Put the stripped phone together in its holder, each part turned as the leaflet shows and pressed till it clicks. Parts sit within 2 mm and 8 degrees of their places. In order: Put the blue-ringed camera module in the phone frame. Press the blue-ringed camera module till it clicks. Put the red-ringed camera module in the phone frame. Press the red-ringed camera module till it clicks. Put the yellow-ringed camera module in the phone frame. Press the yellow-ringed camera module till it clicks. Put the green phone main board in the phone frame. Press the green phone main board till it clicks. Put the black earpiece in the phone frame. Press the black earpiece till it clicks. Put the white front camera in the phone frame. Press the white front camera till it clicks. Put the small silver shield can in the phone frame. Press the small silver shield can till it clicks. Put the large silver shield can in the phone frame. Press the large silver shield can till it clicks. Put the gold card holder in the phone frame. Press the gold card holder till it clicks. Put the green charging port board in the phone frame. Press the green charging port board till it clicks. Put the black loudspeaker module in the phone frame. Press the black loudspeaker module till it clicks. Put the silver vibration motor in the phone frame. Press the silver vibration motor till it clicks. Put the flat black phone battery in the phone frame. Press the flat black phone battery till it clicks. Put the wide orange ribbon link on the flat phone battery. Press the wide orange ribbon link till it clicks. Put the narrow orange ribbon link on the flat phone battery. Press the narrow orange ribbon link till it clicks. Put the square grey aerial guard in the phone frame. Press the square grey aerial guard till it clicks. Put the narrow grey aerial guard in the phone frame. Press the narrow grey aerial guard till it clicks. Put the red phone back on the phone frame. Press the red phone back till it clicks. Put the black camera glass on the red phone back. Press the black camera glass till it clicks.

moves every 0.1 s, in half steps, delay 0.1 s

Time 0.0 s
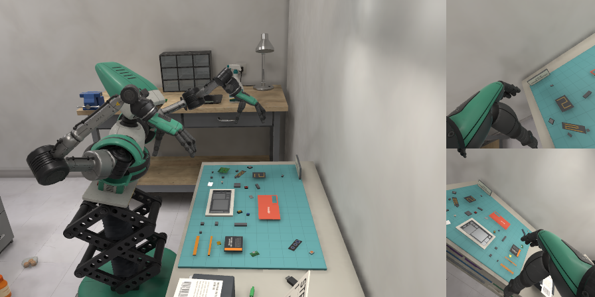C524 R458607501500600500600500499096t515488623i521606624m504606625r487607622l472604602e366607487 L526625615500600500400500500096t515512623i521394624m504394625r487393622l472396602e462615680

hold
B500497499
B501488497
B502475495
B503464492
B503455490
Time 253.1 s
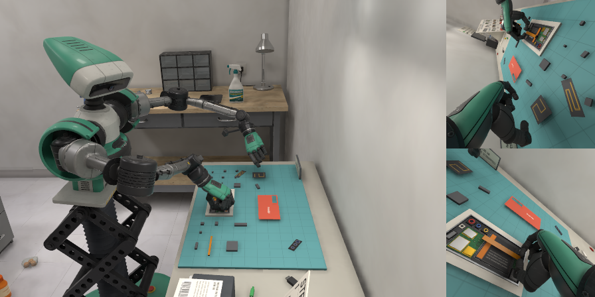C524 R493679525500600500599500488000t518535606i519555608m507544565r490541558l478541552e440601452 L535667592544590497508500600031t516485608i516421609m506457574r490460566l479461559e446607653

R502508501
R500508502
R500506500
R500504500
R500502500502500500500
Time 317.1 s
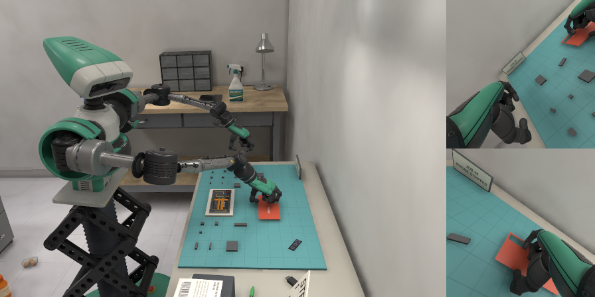C524 R535681536502600509600499492030t515516608i516577609m506544568r490541560l478541554e452607476 L517663618499600500403499525025t516481606i517426607m506456574r490459566l479461559e423606671

R500490500
R500488500t500504499i500497499l500500499
R500484500t501505499i501496499m500501498r500501498
R498484500e500486498
R498484500t501506499i501495499m500501498r500501498l500501498
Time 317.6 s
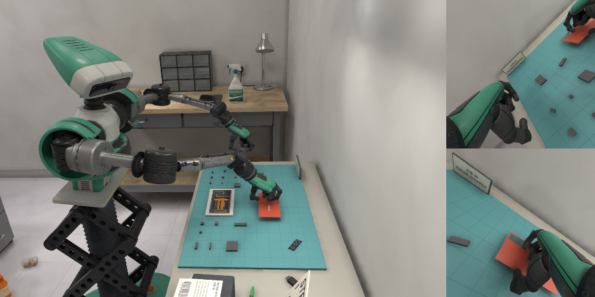C524 R535678536502600509600499492030t516516608i516577609m506545566r490542559l478541553e452605475 L517663618499600500403499525025t516481606i517426607m506456574r490459566l479461559e423606671

R500486500
R500492498t500506499m500500498r499501498
R500494498
hold
hold
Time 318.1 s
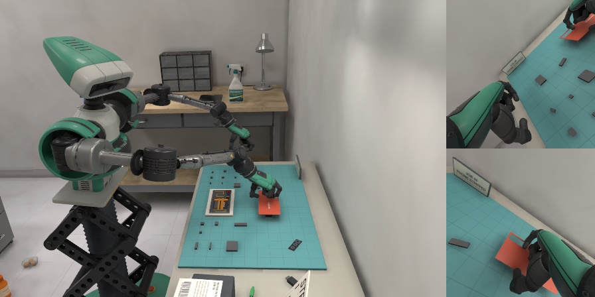C524 R535675536502600509600499492029t516517608i516578610m506545563r490543556l478542552e451604475 L517663618499600500403499525025t516481606i517426607m506456574r490459566l479461559e423606671

hold
R496498501
R490496502
R481494507
R471494509
R460496512
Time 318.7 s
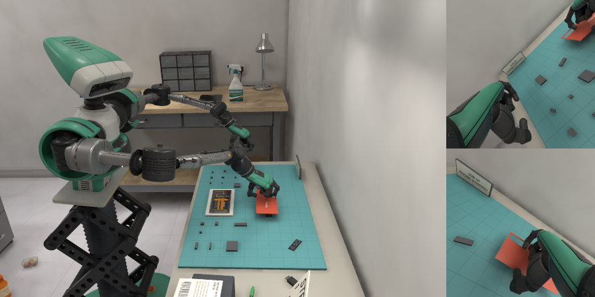C524 R531675537502600509600498492029t516517608i516578610m506545563r490543556l478542552e451603473 L517663618499600500403499525025t516481606i517426607m506456574r490459566l479461559e423606671

R450498514500500498500
R443498518e494486483
R440498516
R438500517
R439500519498498500500
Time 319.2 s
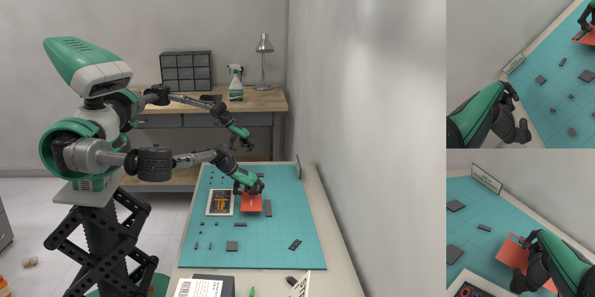C524 R516674542504600509600497492029t516517608i516578610m506545563r490543556l478542552e449601468 L517663618499600500403499525025t516481606i517426607m506456574r490459566l479461559e423606671

R439500519
R439500519e500492498
R439502519e500492500
R440504516498500500500e500498502
R444506515e501502504
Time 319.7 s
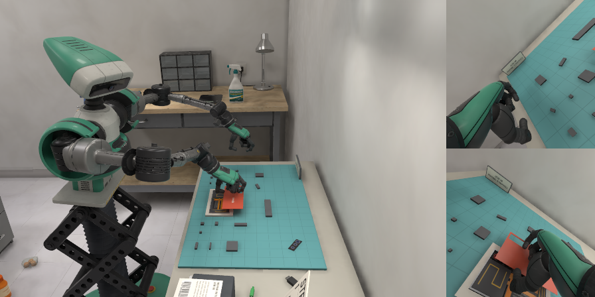C524 R499674547504600508600497492029t516517608i516578610m506545563r490543556l478542552e449600467 L517663618499600500403500525025t516481606i517426607m506456574r490459566l479461559e423606671

R450506514e501504506
R462508511e503504505
R473510508
R487510505
R497506503
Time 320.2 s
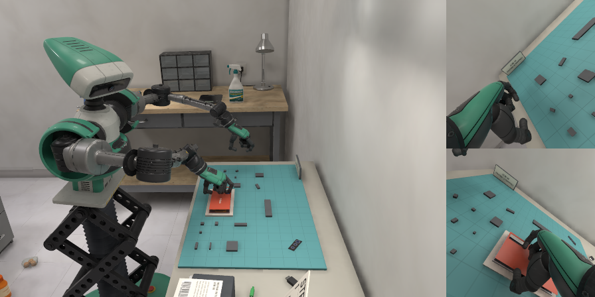C524 R490677549504600508600497492029t516517608i516578610m506545563r490543556l478542552e449601468 L517663618499600500403500525025t516481606i517426607m506456574r490459566l479461559e423606671

R498506500
hold
hold
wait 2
R500502500
R500506500500498502500
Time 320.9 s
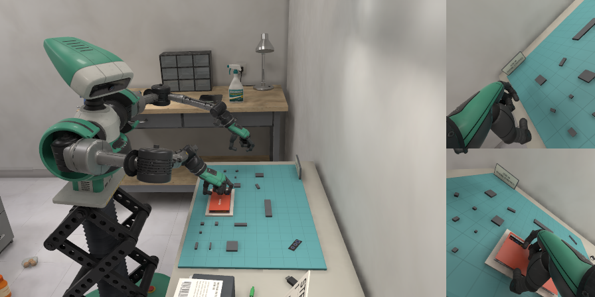C524 R490678549504600508600497492029t516517608i516578610m506545563r490543556l478542552e449602468 L517663618499600500403499525025t516481606i517426607m506456574r490459566l479461559e423606671

R500508500
R501506498
R500504500
R500504500
hold
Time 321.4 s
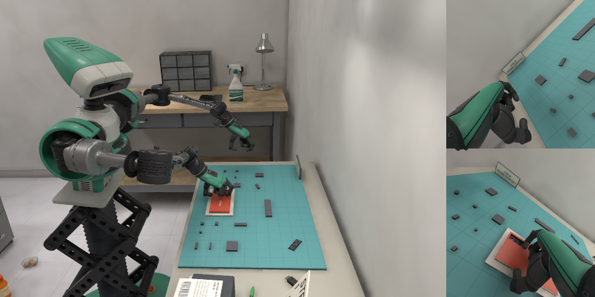C524 R490680549503600508600498493029t516517608i516578610m506545563r490543556l478542552e449603468 L517663618499600500403499525025t516481606i517426607m506456574r490459566l479461559e423606671

hold
R498500500l500500499
Rt500503500i500496499m500500502r500499501l501499501
Rt500499501i500500501m500499507r500498504l501498503
R498496500t499497502i499503502m500500508r500498508l501497506
R498492500t499496502m500500506l500499506
Ri499503501m500500505l500500504
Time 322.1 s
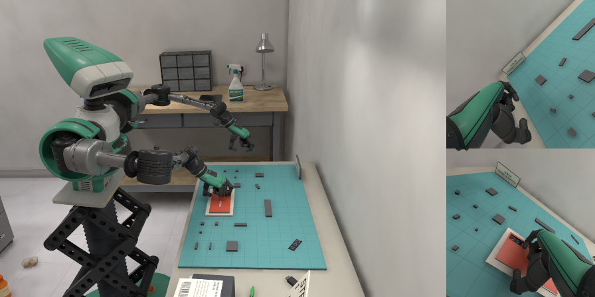C524 R490679549502600508600498493033t515514610i515580611m506544571r490540563l478539557e449602468 L517663618499600500403499525025t516481606i517426607m506456574r490459566l479461559e423606671

Ri500502500r500500502
Ri500501500r500500502l501500501
hold
R500498500t501503497i501497496
R500494500t501505496i501495496
R501490496t500501500i500499500
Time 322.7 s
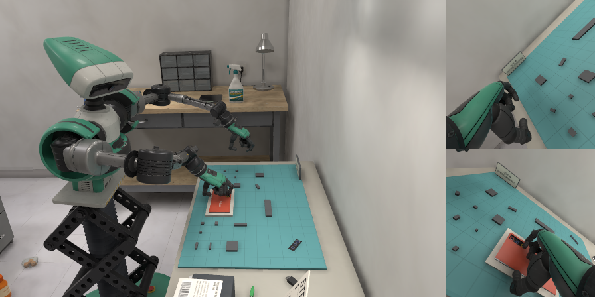C524 R490678550503600508600498493030t516516608i516578608m506544574r490541566l479539559e449602468 L517663618499600500403499525025t516481606i517426607m506456574r490459566l479461559e423606671

R507492484496500501500t500503499i500497499m500500499r500500499l500500499
R510498471492500502500t500501499i500500499m500499500r501500500l500500501
R512506464490500502500t501504498i501497498m500500499r500500499l500500499
R513512466490500502500t500500499i500499500m500500501r500500501l500500501e496492493
R508510480
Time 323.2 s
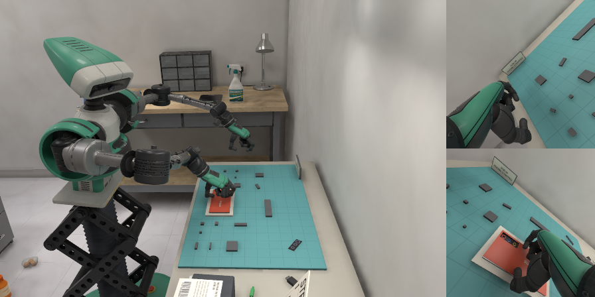C524 R493679542501600501600499493026t516519606i516576607m506544574r490540566l479539559e448600465 L517663618499600500403499525025t516481606i517426607m506456574r490459566l479461559e423606671

R503504493498500500500t500499500
hold
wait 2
R498500500
R497502503500502500500
R499504502
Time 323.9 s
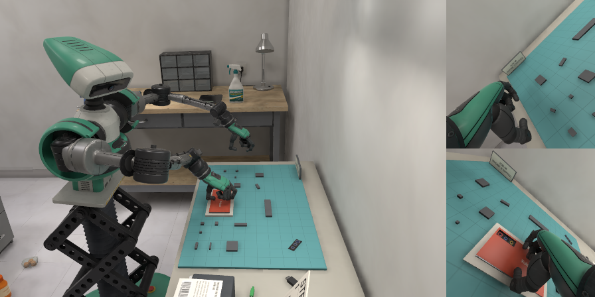C524 R493680541501600500600499493027t516518606i516576608m506544575r490541566l478539560e448600465 L517663618499600500403499525025t516481606i517426607m506456574r490459566l479461559e423606671

R500506500
R500506500498498500500
R498506499499496502500
R498510499
R498516499
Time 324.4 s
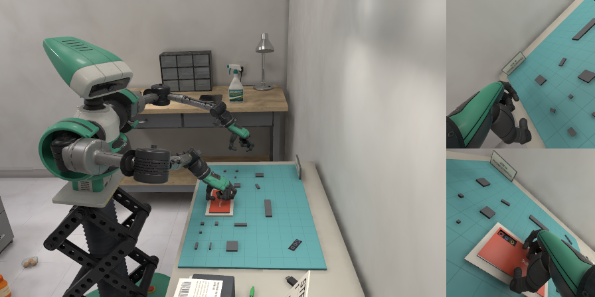C524 R493680541501600500600499494027t516518606i516576607m506544575r490541566l478539560e448601465 L517663618499600500403500525025t516481606i517426607m506456574r490459566l479461559e423606671

R498520499500500500500
R498524499i500501501
R497526497
R497530497t500499501i500500501
R497534497t500498501
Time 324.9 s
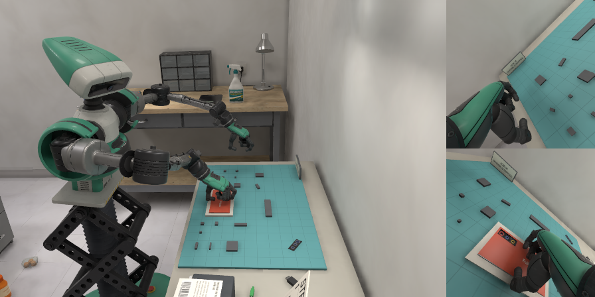C524 R493680542501600501600499494026t516519606i516577607m506544575r490541566l478539560e448601465 L516663618500600500403500525025t516481606i517426607m506456574r490459566l479461559e423606671

R504502499500500500500
R502502500i500499502
hold
hold
hold
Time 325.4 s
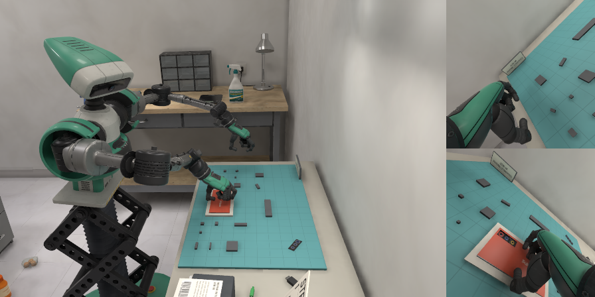C524 R493680542502600501600499494027t516517607i516576608m506544575r490541566l478539560e448601465 L517663618499600500403499525025t516481606i517426607m506456574r490459566l479461559e423606671

hold
R498492499499500502500t501500500
R498482499
R500482500i500500499 L500500500
hold
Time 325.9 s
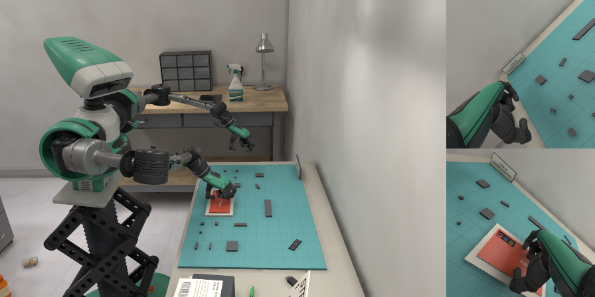C524 R493678541501600500600499494027t517518607i516576608m506544575r490541566l478539560e448600465 L517663618499600500403499525025t516481606i517426607m506456574r490459566l479461559e423606671

Rt499500500
hold
R501498498t500503500i500497500
R507488488500502500500t501505500i501495500
R519478477500506500500
R535480457500510500500i500496500e489484480
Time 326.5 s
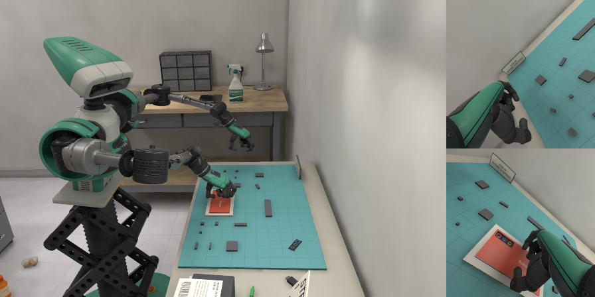C524 R494676540501600500600499493022t517521607i517572607m506544575r490541566l478539560e447599463 L517663618499600500403499525025t516481606i517426607m506456574r490459566l479461559e423606671

R550486441500514502500i500498500e486488475
R558494431500518502500t500501500e486496475
R561498428500520500500t499499500i500499500m500500499r500500499e486500477
R563500426500520500500t500501499i501496499m500500498r500500498l501500498e490502482
R563498426500518500500i500499500m500500499r500500499l501500500e490502484
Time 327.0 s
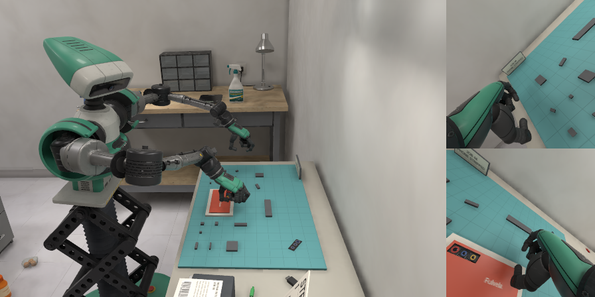C524 R508673522500600500597500477019t517523607i517569607m506544574r490541566l478539560e443598457 L517663618499600500403499525025t516481606i517426607m506456574r490459566l479461559e423606671

R563500426500518500500i500501501m500500501r500500501e493504489
R563498426500520500500m500500501r500500501l500500501e497506495
R563500426500520500500t500500501i500501500e500506500
R563500428500518500500e503506505
R563500428500518498500e507506511
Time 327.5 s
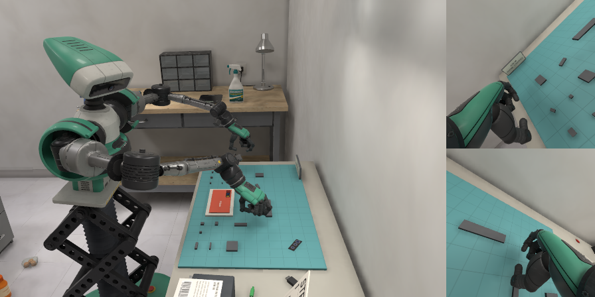C524 R525673502499600501592501460017t517524606i517569608m506544574r490540566l479539560e443599456 L517663618499600500403500525025t516481606i517426607m506456574r490459566l479461559e423606671

R563500428500520498500
R563500428500520500500
R561502428500518500500
R556504433500518498500
R550512441500516498500
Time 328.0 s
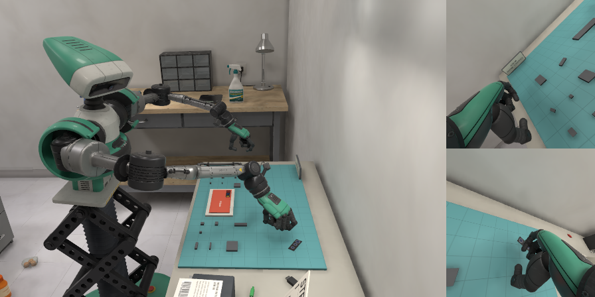C524 R542674482498600501583502445017t517524607i517569608m506544574r490540566l479539560e447604463 L517663618499600500403499525025t516481606i517426607m506456574r490459566l479461559e423606671

R537518458500512498500
R523522474500508498500
R511518487
R505512495
R500508500
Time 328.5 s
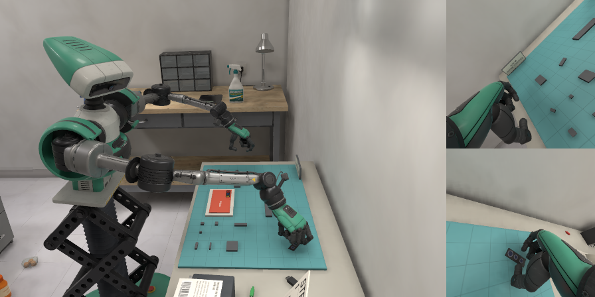C524 R550678473499600502579502438017t517524607i517569608m506544574r490540566l479539560e449609469 L517663618499600500403499525025t516481606i517426607m506456574r490459566l479461559e423606671

hold
hold
R500498498
hold
hold
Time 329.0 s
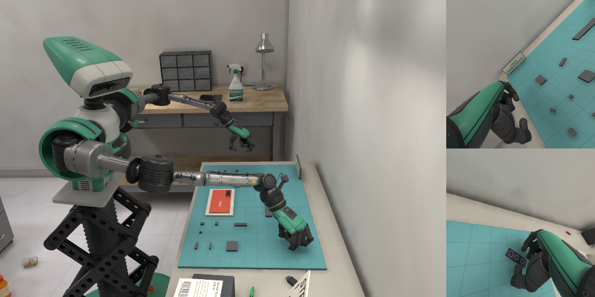C524 R549679473499600501579501438017t517524607i517569608m506544574r490540566l479539560e449609469 L517663618499600500403499525025t516481606i517426607m506456574r490459566l479461559e423606671

hold
R502508500498502500500
R504514499
R504516499
R501512498
R500508500
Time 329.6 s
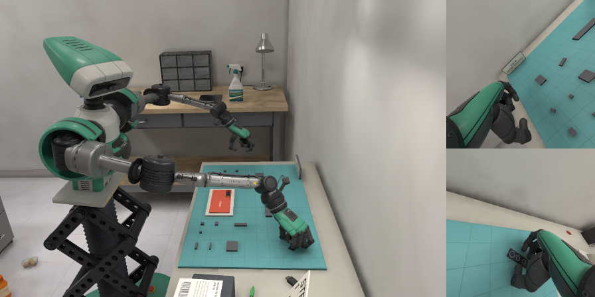C524 R550682473499600500578501438017t517524607i517569608m506544574r490540566l479539560e450611472 L517663618499600500403499525025t516481606i517426607m506456574r490459566l479461559e423606671

R500504500
hold
R500502502
Ri499501501
hold
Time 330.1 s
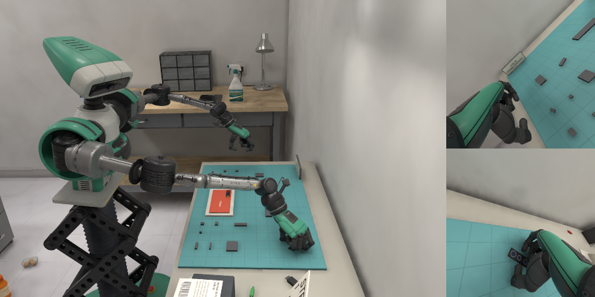C524 R550683473499600500578501438017t517524607i517569607m506544574r490540566l479539560e450612473 L517663618499600500403500525025t516481606i517426607m506456574r490459566l479461559e423606671

Rt500503500i500498501
R500502500498500500500t501505500i501496501
Ri501495501
R499502502500500500500i500495500
Rt500502500i500495500
Ri501495500
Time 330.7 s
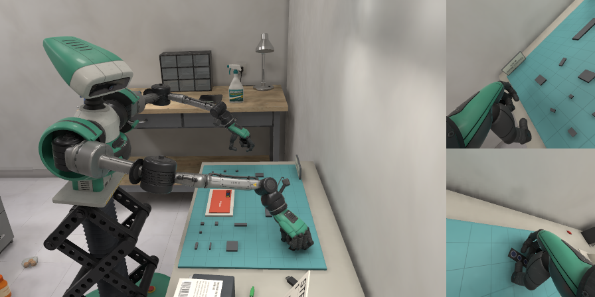C524 R550683473500600500578500437009t518529607i518564608m506544574r490540566l479539560e450611472 L517663618499600500403499525025t516481606i517426607m506456574r490459566l479461559e423606671

Rt500502499i501495500
Ri500500501
Rt500501499i500498499l500500499
Rt500503498i500497498m500500497r500500497l500500498
Rl501500497
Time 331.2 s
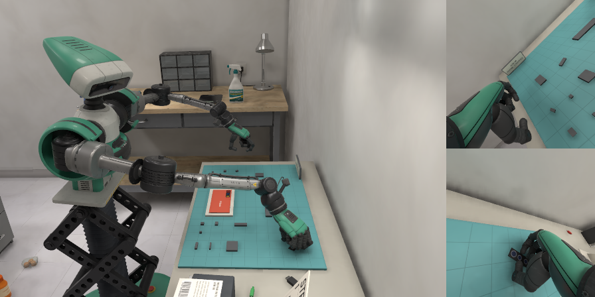C524 R550683473500600500578500437007t518530606i518562608m506544573r490540565l479539559e450611472 L517663618499600500403499525025t516481606i517426607m506456574r490459566l479461559e423606671

Rt500503499i501495499m500500497r500500497
Rm500500497r500500497l501500497
R500502498m500500497
Ri501495498m500500497r500501498l500501498
hold
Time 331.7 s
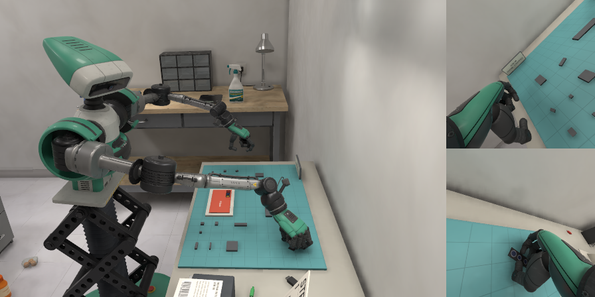C524 R550683473500600500578500437007t518530607i518562608m506544568r490541561l479539555e450611472 L517663618499600500403500525025t516481606i517426607m506456574r490459566l479461559e423606671

R500496500
R499486502
R496468507500498500500
R488458517500496500500
R472458539500492500500
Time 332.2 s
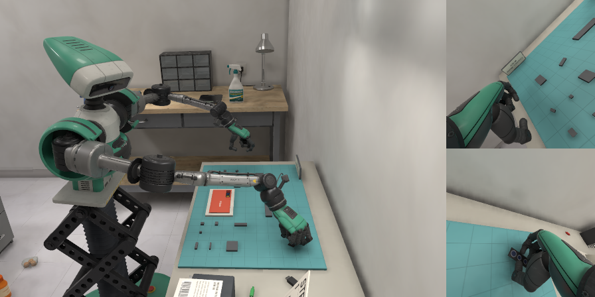C524 R549677475500600500579500439007t518530607i518562608m506544567r490541560l479540554e449608469 L517663618499600500403499525025t516481606i517426607m506456574r490459566l479461559e423606671

R457466564500486500500
R449478578500482500500
R443490588500480500500e490478476
R441498590500480502500e495482487
R441500590500480502500e499488496
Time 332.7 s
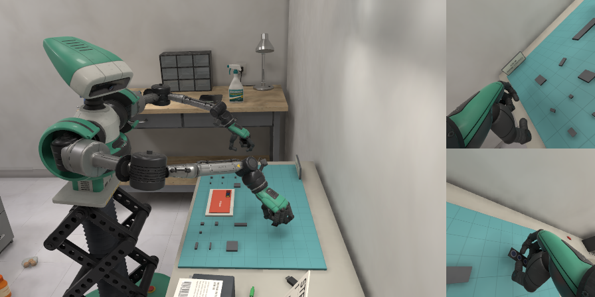C524 R536672496500600499588499452007t518530607i518562608m506544567r490541560l479540554e446601461 L517663618499600500403499525025t516481606i517426607m506456574r490459566l479461559e423606671

R443500590500480502500e500492502
R443500590500480502500e504494507
R441500590500482502500e504496509
R443500590500480500500e508496517
R443498590500480500500e509496519
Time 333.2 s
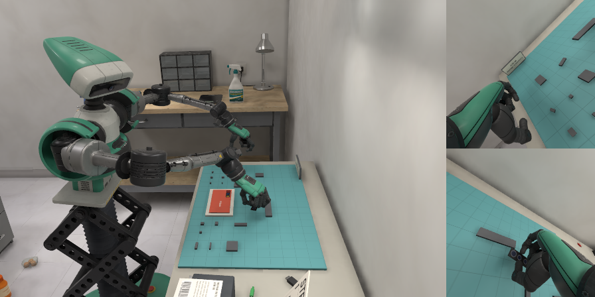C524 R520672520501600499595499469007t518530607i518562608m506544567r490541560l479540554e447600463 L517663618499600500403499525025t516481606i517426607m506456574r490459566l479461559e423606671

R443498588500480500500e512498526
R443500590500480502500e513498530
R445502589500482502500e515500536
R447506580500484500500e515504538
R455510570500484500500e512506534
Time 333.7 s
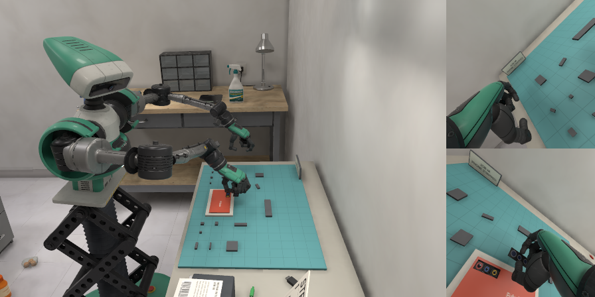C524 R505672544501600499599499486007t518530607i518562608m506544567r490541560l479540554e450600471 L517663618499600500403499525025t516481606i517426607m506456574r490459566l479461559e423606671

R467518553500488500500e509510529
R479522534502492500500
R490522517
R497514507
hold
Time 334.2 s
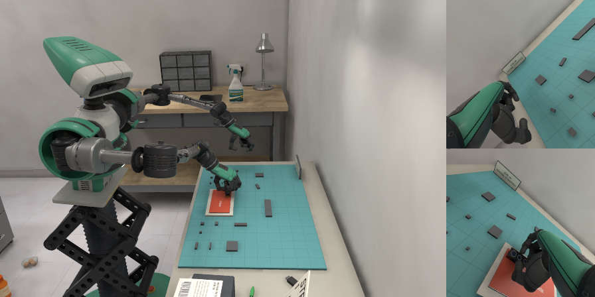C524 R500677553501600500600499493007t518530607i518562608m506544567r490541560l479540554e452603477 L517663618499600500403499525025t516481606i517426607m506456574r490459566l479461559e423606671

R500502500
hold
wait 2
R500502500
R500506498499500502500
R500508498
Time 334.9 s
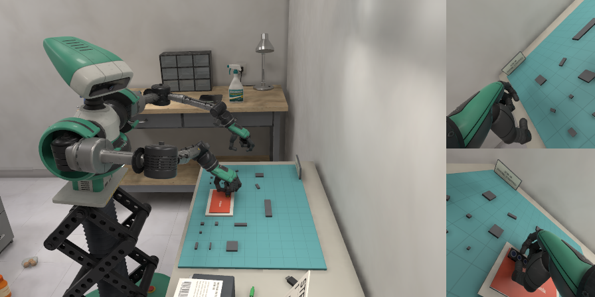C524 R500679553500600499600500492007t518530607i518562608m506544567r490541560l479540554e452603477 L517663618499600500403499525025t516481606i517426607m506456574r490459566l479461559e423606671

R500508498
R500506500
R500504500
hold
hold
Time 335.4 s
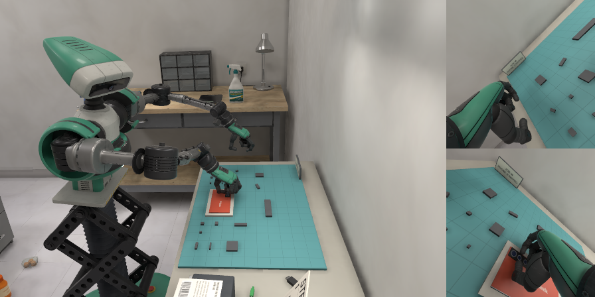C524 R500680553500600499600500493007t518530607i519561608m506544567r490541560l479540554e452604477 L517663618499600500403499525025t516481606i517426607m506456574r490459566l479461559e423606671

R500502500t499502499i500497499
Rt500501500i500499500
Rt500499500i500501500
Rt500498500i500502500
Rt500497500i500503500
Rt500497500
Ri500502500
